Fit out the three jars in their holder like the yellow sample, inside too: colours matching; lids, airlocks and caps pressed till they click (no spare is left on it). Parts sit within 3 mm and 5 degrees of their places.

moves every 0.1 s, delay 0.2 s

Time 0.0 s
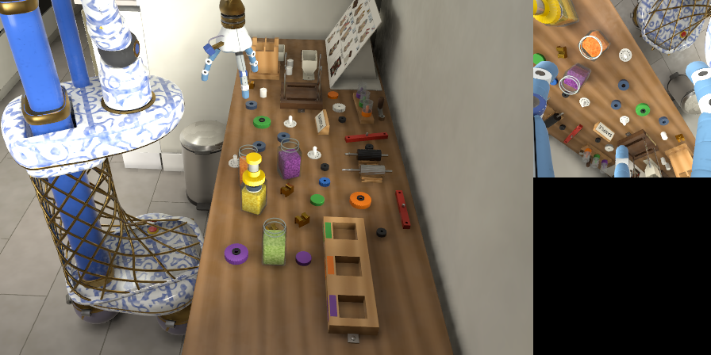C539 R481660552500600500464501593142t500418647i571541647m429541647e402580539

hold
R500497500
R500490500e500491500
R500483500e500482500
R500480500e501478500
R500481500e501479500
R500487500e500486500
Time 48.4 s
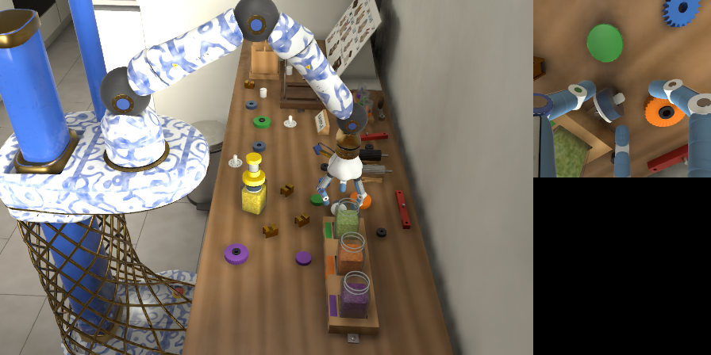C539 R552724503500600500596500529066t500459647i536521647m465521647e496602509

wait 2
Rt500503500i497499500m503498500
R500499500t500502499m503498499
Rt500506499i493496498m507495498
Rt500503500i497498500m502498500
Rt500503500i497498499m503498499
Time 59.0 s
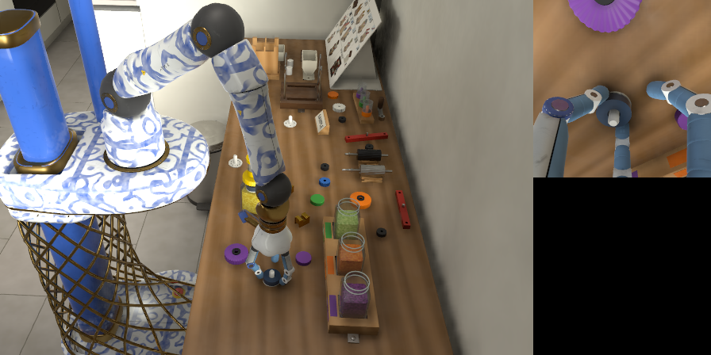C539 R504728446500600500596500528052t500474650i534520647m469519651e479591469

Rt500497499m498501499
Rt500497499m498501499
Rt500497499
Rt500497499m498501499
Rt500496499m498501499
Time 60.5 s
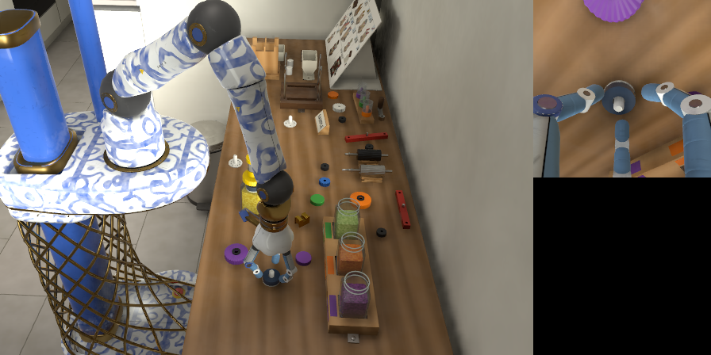C539 R504725443500600500596500528047t500469647i528516647m473516646e477590469

Rt500499500
Rm499500500
hold
R499500500t500505500i495497500m504497500
R498500500
R498499500t500505500i495497500
Rt500505500i495497500m504498500
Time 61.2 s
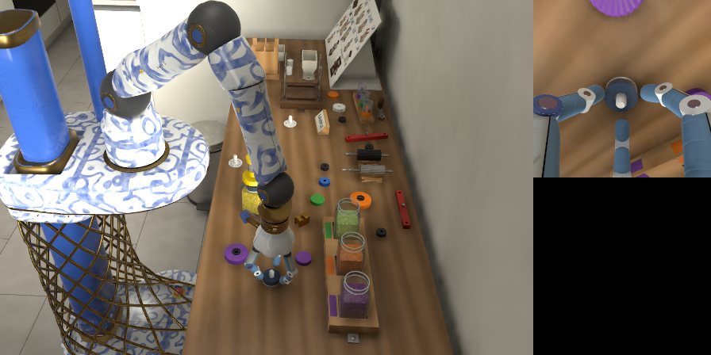C539 R504725442500600500596500528044t500470647i527515647m474515646e477590468

Rt500505500i495497500m504498500
Rt500505500i495497500m504498500
Rt500505500i495497500m504498500
Rt500505500i495497500m504498500
Rt500505500i495497500m504498500
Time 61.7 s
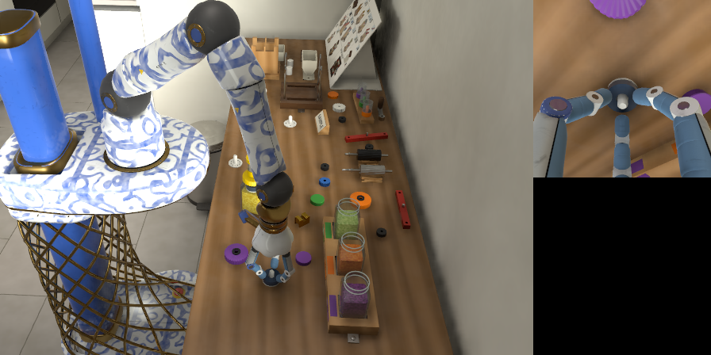C539 R504725442500600500596500528028t500479647i519511647m480511646e477589468

Rt500505500i495497500m504497500
Rt500505500i495497500m504497500
Rt500505500i495497500m504497500
Rt500501500i499499499m504498500
Rt500499499m505498500
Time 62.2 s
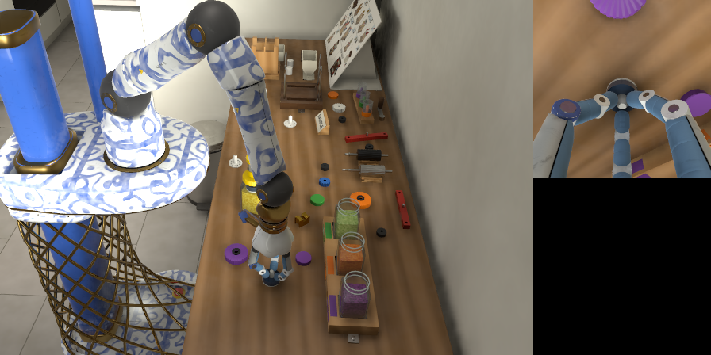C539 R504725442500600500596500528012t500487647i512507647m487508647e477589468

Rm505498500
Rt500503499i497498499m501499499
Rt500508497i491495496m505497496
Rt500512495i486492492m510494493
R500500500t500513494i484491490m514491491
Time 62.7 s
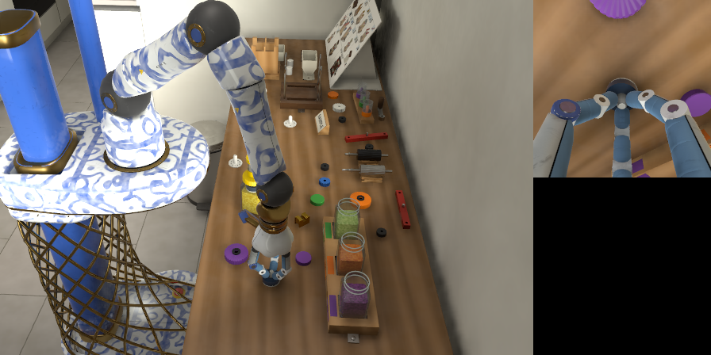C539 R504725442500600500596500528009t500487647i512506647m490506647e477589468

Rt500508496i489493493m510494494
hold
R500495500
R500485500
R504475504500499499500
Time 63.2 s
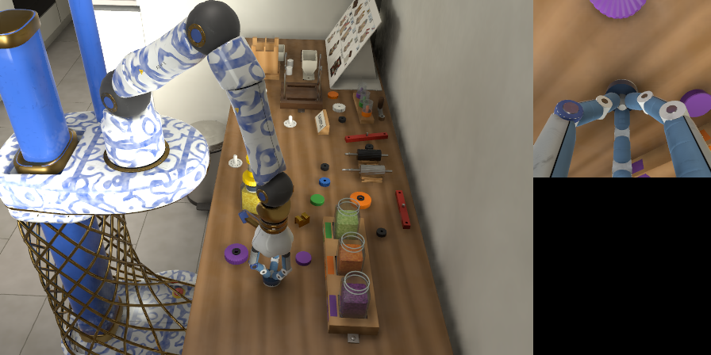C539 R504725442500600500596500528007t500488646i510506646m490505646e477590468

R513467510500498499500
R523466517500497500500
R531471522500495501500t500510495i488492493m511494493
R535474525500494501500t500511495i487491492m512493493
R535475526500494500500t500512494i485490491m514492492
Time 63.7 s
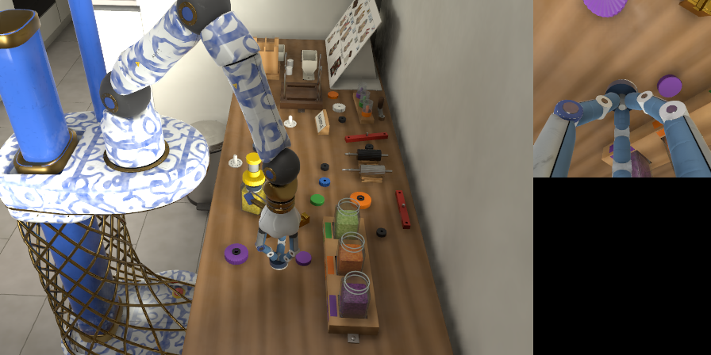C539 R511710447500600500595500532007t500488646i510506646m490505646e473581478

R535475526500494500500
R535476526500494500500
R536477526501494500500
R536478526501494500500e509503516
R537481527500494499500
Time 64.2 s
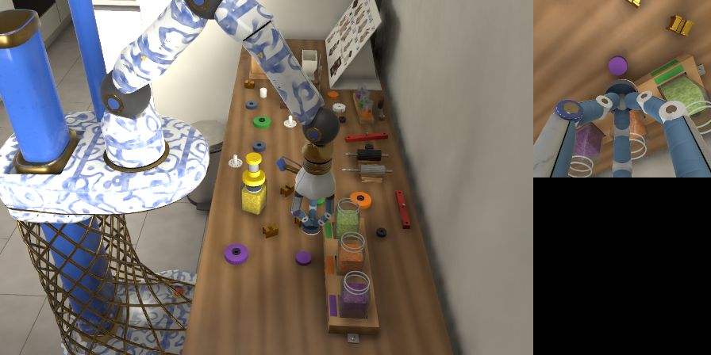C539 R531696461500600499591501542007t500489646i510506647m491505646e476580488

R537485528500494499500
R531493523500495500500
R520502514500497500500
R510506507
R503504503
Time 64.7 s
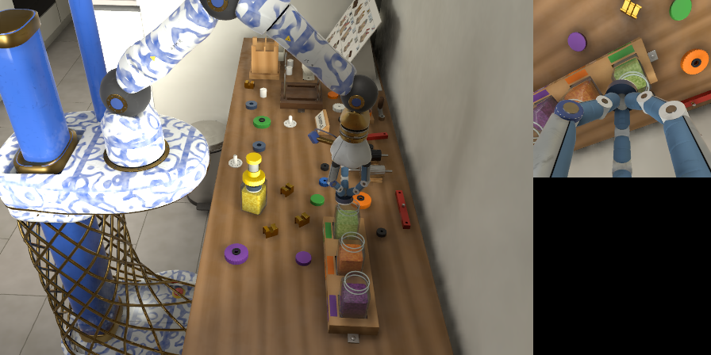C539 R549689474499600500586501551007t500489646i510506647m491505646e483585494

hold
hold
hold
R501504499t500510495i488491492m511493493
R501509499t500508496i489492493m510494494
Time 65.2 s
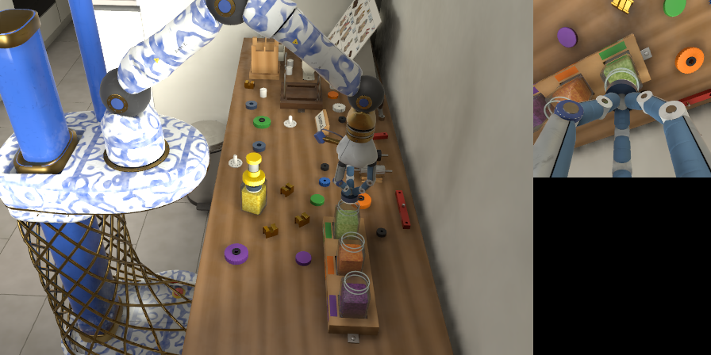C539 R551691475500600500586500552007t500489646i510506647m491505646e483586494

R501512500i490493494m508495495
R500512500t500507497i491494495
R500512500t500505498i494495496m505497497
R500512500t500504498i495495497m504497498
R499512500
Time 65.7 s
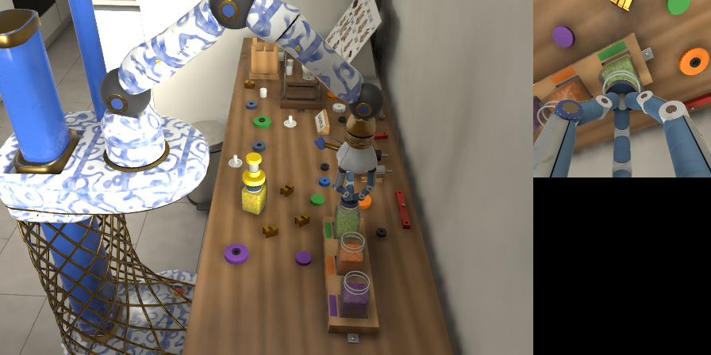C539 R551696475500600500586500552007t500488647i510506647m490505646e486589493

R499511500i494496497
R500507500m504498498
Ri495496497
hold
hold
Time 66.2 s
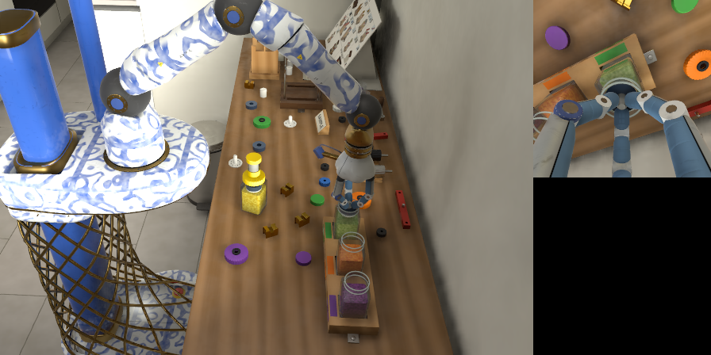C539 R551701475500600500586500552008t500488647i511506647m490505646e487591493

Rt500502499i497498499m502499499
Rt500499500i499500500m500499500
Ri501500500m499500500
Rt500499500i501501500m498501500
Rt500498500i502501500
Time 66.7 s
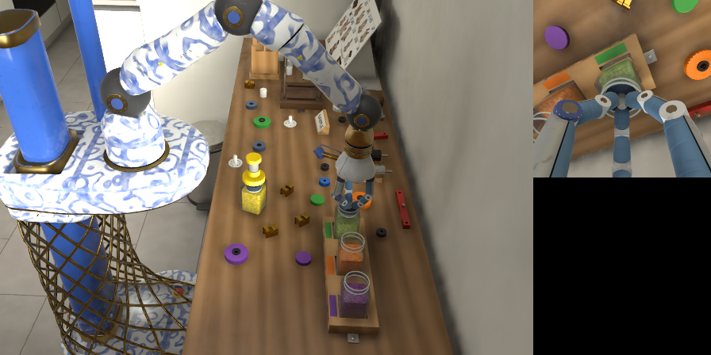C539 R551701475500600500586500552010t500486647i511507647m489505647e487591493

Rt500497500i503501500m498502500
Ri503502500m497502500
Ri502501499
hold
hold
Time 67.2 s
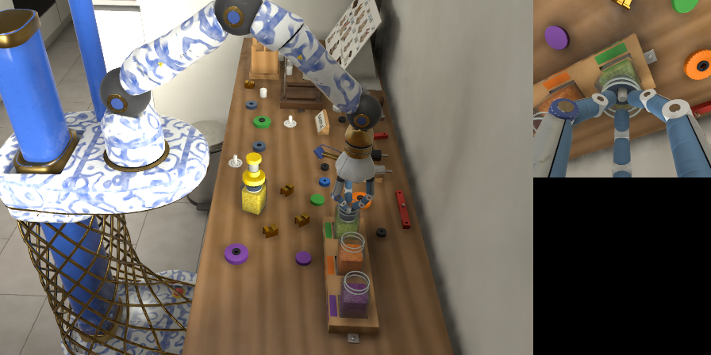C539 R551701475500600500586500552017t500483647i514508647m486507647e487591493

Rm499501500
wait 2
R499489501t500495499i505503500m494504500
R498479505t500489499i509506500m488508500
R491483522t500485499i513508500m486509500
R484494540500501500500t500483500i515509500m485508500
R481501550500502500500t500483500i516509500m485508500
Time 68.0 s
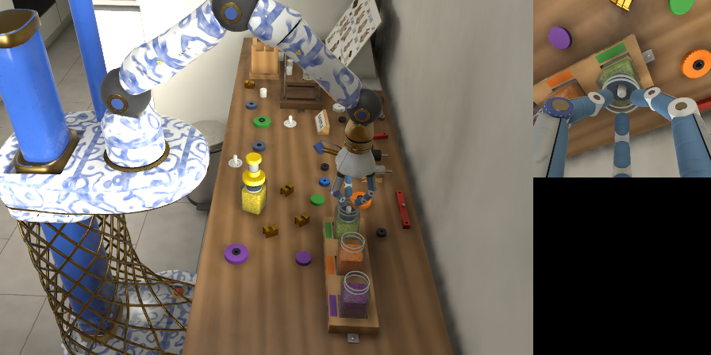C539 R550696477500600500586500552033t500475646i520512646m478513646e484586496

R480504551
R479506551501501500500t500494500
R479506551501502500500
R479506552500502501500
R480506552500502501500
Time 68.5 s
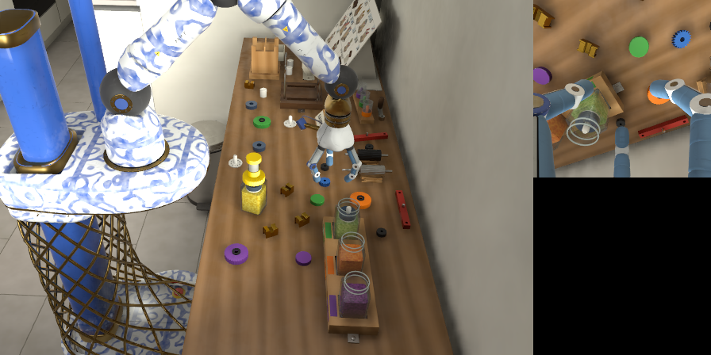C539 R541697501501600500587499550071t500456646i537522646m462522646e479581506

R480506551
R480506551501501500500
R480506551501502500500
R479506551
R479506551500501500500
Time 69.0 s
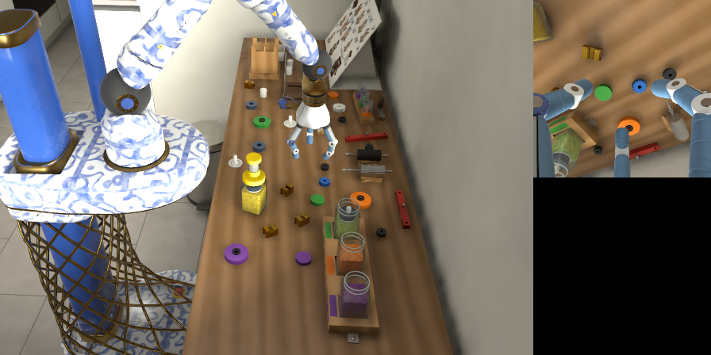C539 R531700529500600500588500547073t500456646i538522646m462522646e475579520

R480506551500502500500
R480506551
R479506551501501501500
R479506551501502500500
R480506551500502500500
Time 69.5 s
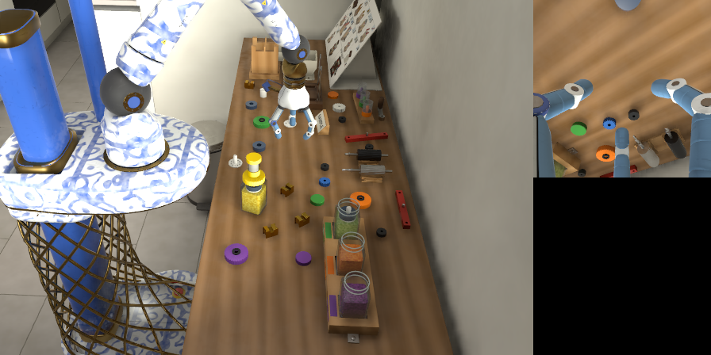C539 R519704560500600500590500544073t500456646i538522646m461522646e469581537

R480505551e487511530
R479506551501501500500
R479506551501502500500
R480506551
R480506551500501500500
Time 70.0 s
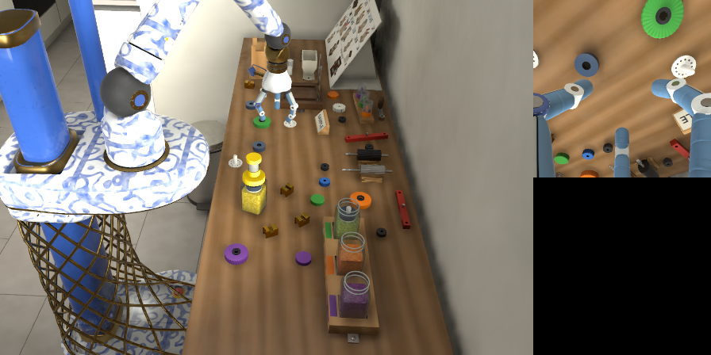C539 R509707586500600499591500541073t500456646i538522646m461522646e464586550

R479506551501501500500
R479508551501502500500
R480510550
R481513549501501500500
R482516546501501500500
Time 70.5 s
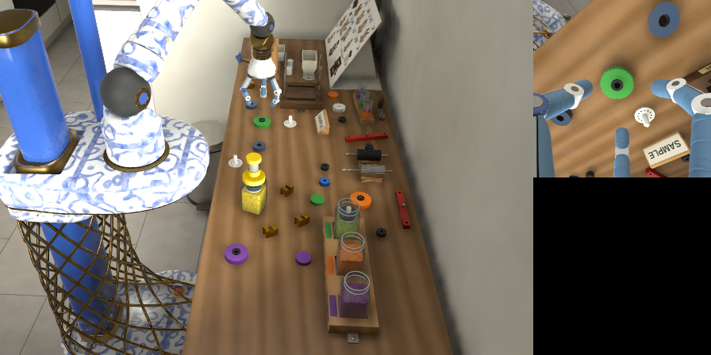C539 R499711614500600499592500538073t500456646i538522646m461522646e458597565

R487518533
R492517519501501499500
R497510508
R500503502501500500500
hold
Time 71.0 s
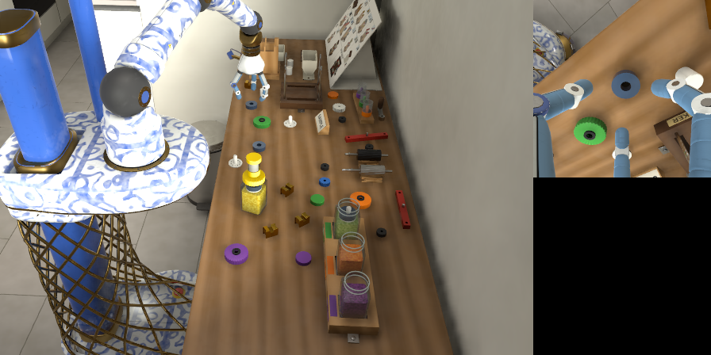C539 R491720635500600499593500536073t500456646i538522646m461522646e454614577

R500500499
R500501499t500503500i498499500m502499500
R501505500t500505500i496498500m504498500
R501510500
R501514500t500505500i496498500m504498500
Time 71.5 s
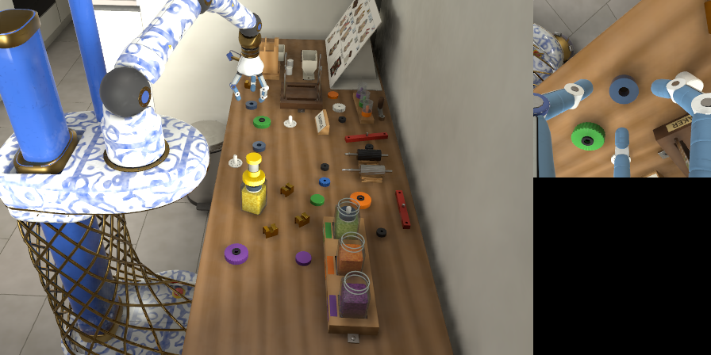C539 R491721635500600500593500537071t500457646i537522646m462522646e455614577

R501514500t500505500i496498500m504498500
R501514499i496497500m504498500
R501512499t500504500i496497500m504498500
R501507500t500504500i496498500m504498500
R500502500t500504500i496498500m503498500
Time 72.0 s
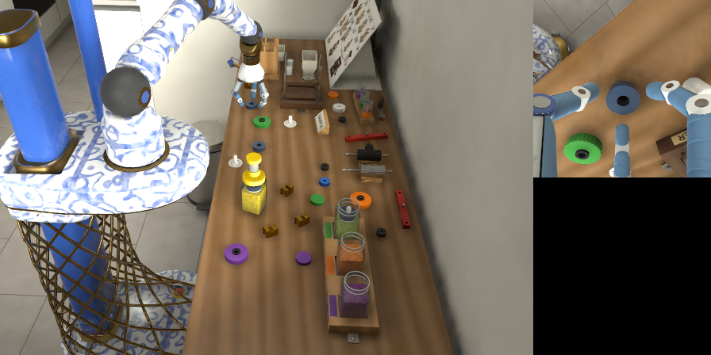C539 R492728635500600500593500537057t500465646i532518646m468519646e456620578

Rt500504500i496498500m503498500
Rt500504500i496498500m503498500
Rt500504500i496498500m503498500
Rt500504500i496498500m503498500
Rt500504500i496498500m503498500
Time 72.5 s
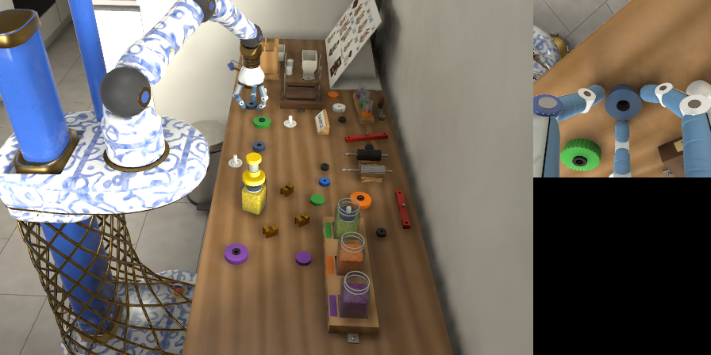C539 R492730635500600500593500537046t500470646i526515646m472516646e456620578

Rt500504500i496498500m503498500
Rt500499500i501500500m503498500
Rm503498501
Rm503498501
Rm504498500
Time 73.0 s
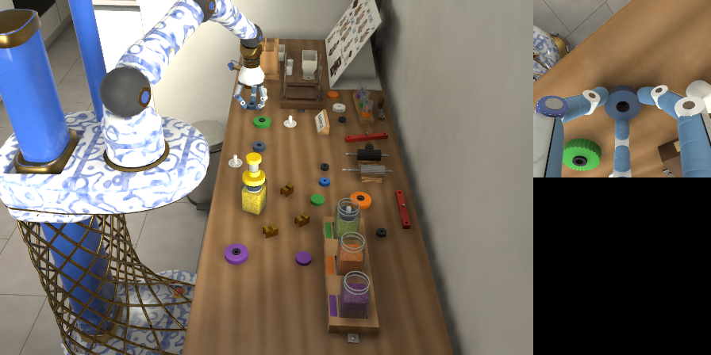C539 R492729635500600500593500537037t500474647i523514647m476514646e456620578

R500499500t500504499i495497499m504498498
R500490500t500508497i489494496m509495495
R501480499500499500500t500511496i486492494m512493494
R507472493500494500500
R514469488500489500500
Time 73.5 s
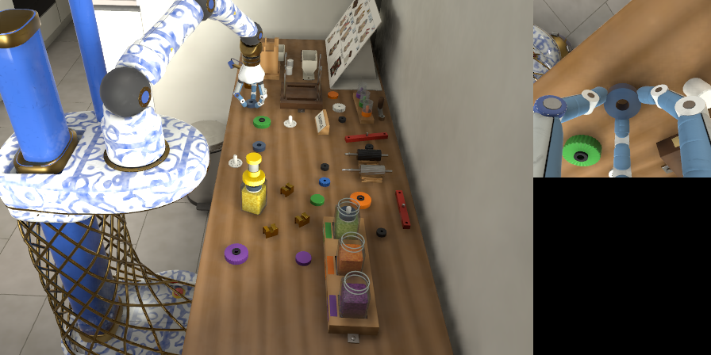C539 R492727635500600500593500537034t500474646i523513646m480512646e456619578

R519475485500485500500i488493495
R521483483500483500500t500511496i487492494m512493494
R522486483500482500500i486491494m513493494
R521488482499482500500
R521491482499483500500
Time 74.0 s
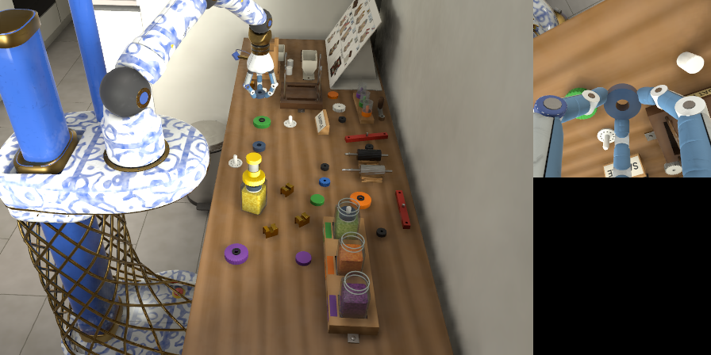C539 R501713627500600501579499561034t500475646i522513646m480511646e462607570

R521495483500483500500
R521499483500483500500
R521503483500483500500
R521505482499483500500
R521506482499482500500
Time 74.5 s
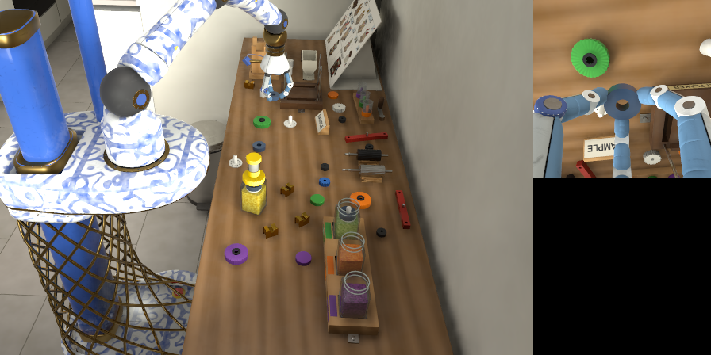C539 R511711618500600500558500582034t500475646i522513646m480511646e468605564

R521506483500482500500
R520507484500484500500
R515511487500488500500
R510513491500492500500
R505508496500496499500t500508497i490494496m508496497
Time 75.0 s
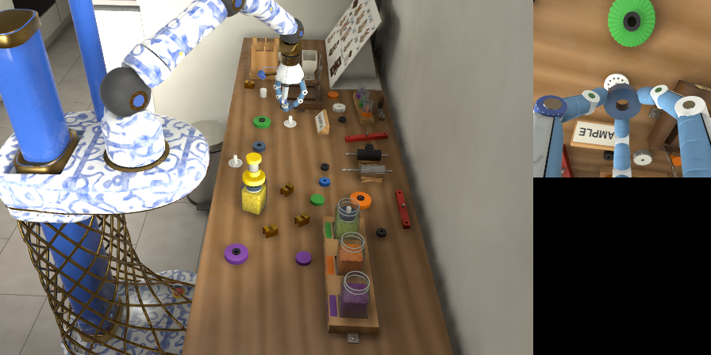C539 R523716608500600500528500596034t500475646i522513646m480511646e478608558

hold
R499500500500500500500
hold
hold
R500504501
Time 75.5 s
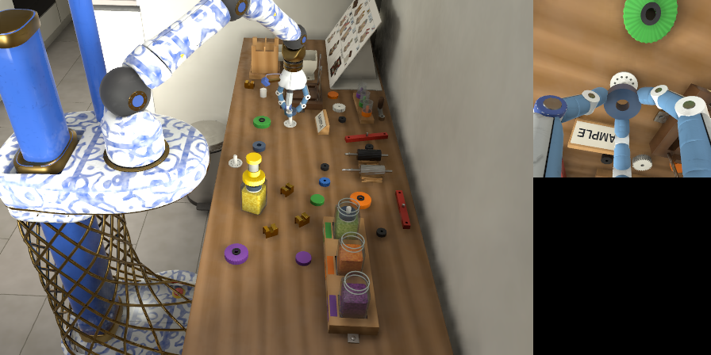C539 R524718607500600500524500597034t500475646i522514646m480512646e479610557

R501508502
R501511501
R500512500
R500513500
R500513500
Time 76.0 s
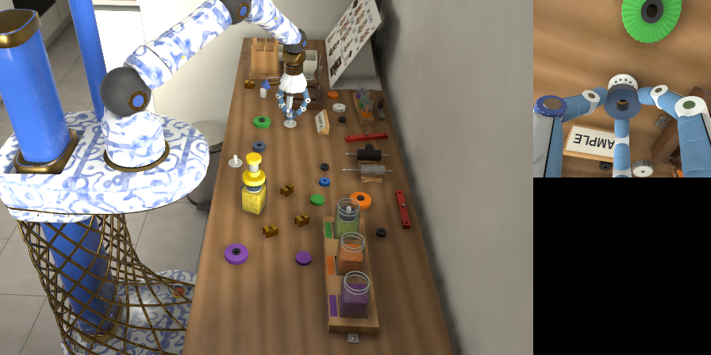C539 R524722607500600500524500597034t500475646i522514646m480512646e479612558

R500512500
R500510500
R499506500
hold
hold
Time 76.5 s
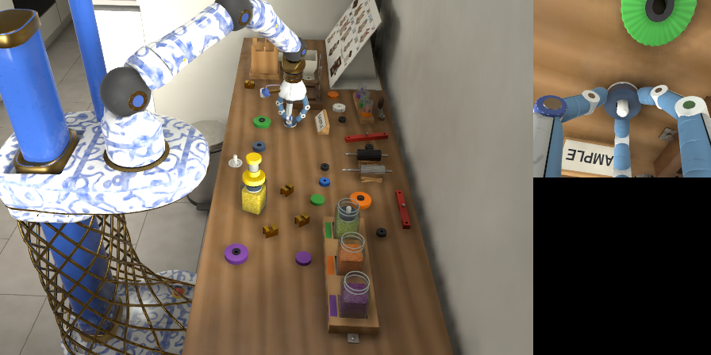C539 R524729608500600500524500597034t500475646i522514646m480512646e480617559

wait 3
R500501500
hold
R500501499
Rt500509497i489492495m510495496
Rt500510496i488491494m511494495
Rt500511496i486490494m513493495
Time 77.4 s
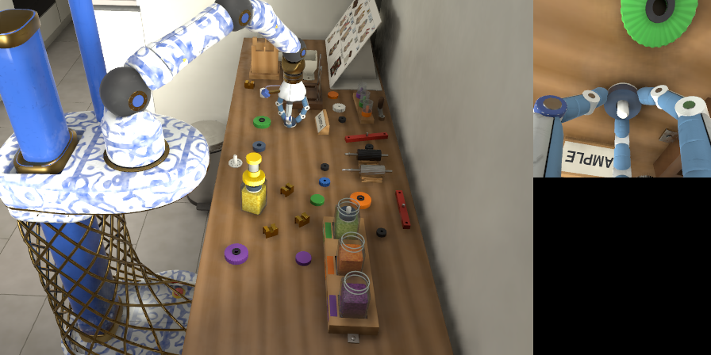C539 R524729607500600500524500597034t500475646i522514646m480512646e480617559

R500501500t500506498i493495497m507496497
R500502500t500499500i500500501m500500501
Ri501501500m499501500
R500501500t500498500i501501500m498501500
R500496500t500498500i502501500
R500488500t500497500i502501500m498501500
R499487500t500495500i505502500m494504500
R499493500m494504500
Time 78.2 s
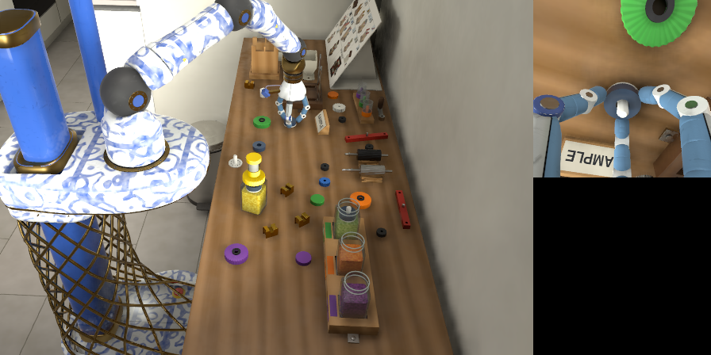C539 R524728608500600500524500597039t500472646i524515646m478513646e480617559

Rt500497500m495503500
hold
hold
R501500500t500504500i496497500m504498500
R502500500
Rm504498500
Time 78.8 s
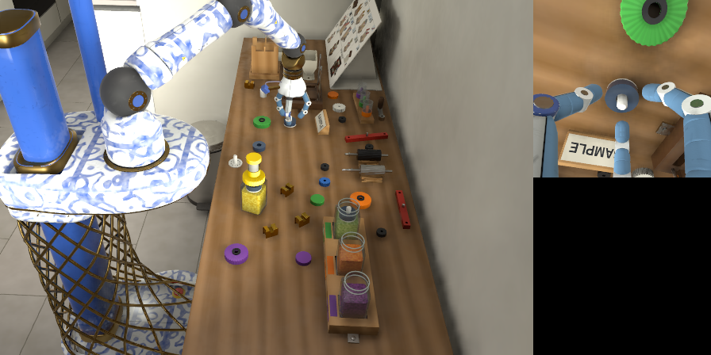C539 R524725608500600500524500597051t500467646i529517646m471517646e480614559

Rt500504500i496498500m504497500
Ri496498500m504497500
Rt500504500i496498500m504498500
Rt500504500i496498500m504498500
Ri496498500m504498500
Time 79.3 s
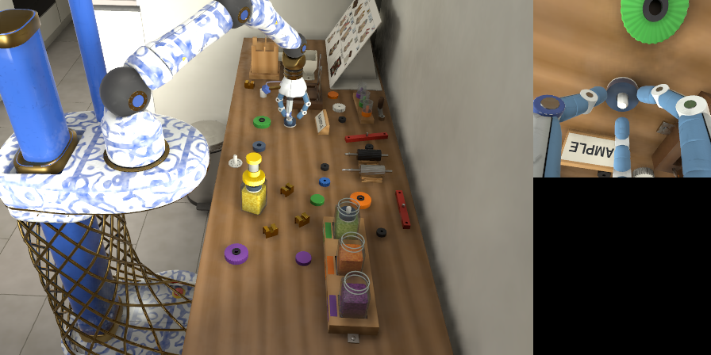C539 R524725608500600500524500597036t500474646i523513646m478513646e480615559

Rt500504500i496498500m504498500
Ri496498500m504498500
Rt500504500i496498500m504497500
Rt500504501i496497500m504497500
Ri496497500m504497500
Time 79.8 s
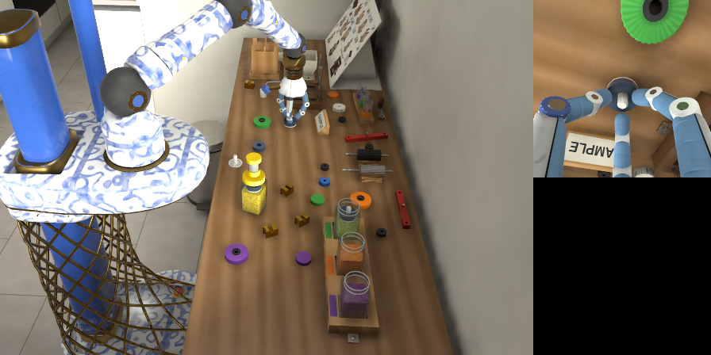C539 R524725608500600500524500597024t500479646i517510646m483510647e480615559

Rt500504500i496497500m504498500
Rt500505500i496498500m504498500
Rt500505500i495498500m504498500
Rt500505500i495497500m504497500
Rt500499500i500500499m505497500
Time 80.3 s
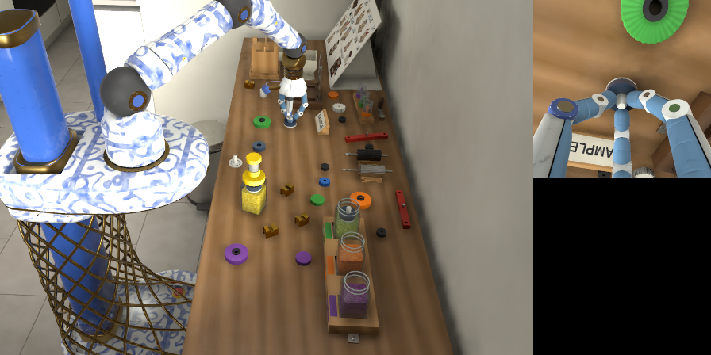C539 R524725608500600500524500597012t500485647i512507647m488507647e480615559

Rt500504498i496497498m503498498
Rt500509495i490494494m508496494
Rt500511495i487493493m510495493
Ri488493493
R500498500
